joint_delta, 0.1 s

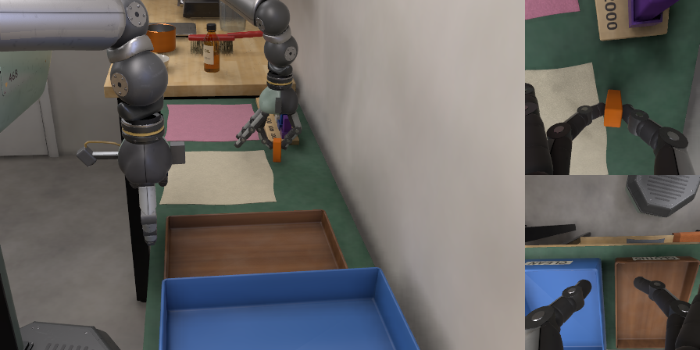R joints 136 55 -129 121 -78 21 45, 451 -310 160, 0 0 -100, -26 97 0, 52, tips 0 -35 145, 23 103 129, 0 34 147, -23 103 129. L joints 107 27 -123 78 -68 19 -37, 624 222 48, 1 0 -100, 100 3 1, 14, tips 0 18 144, 23 -94 137, 0 -14 147, -23 -94 137. Torso joints 711. Base. Camera 667 -1041 664, -5 87 -49, 100 8 3

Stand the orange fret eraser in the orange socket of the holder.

R500500500500500500500501t500501500i500500500m500500500r500500500 L502500501500498501500486t500488495i500503503m500519491r500503503 B500500500
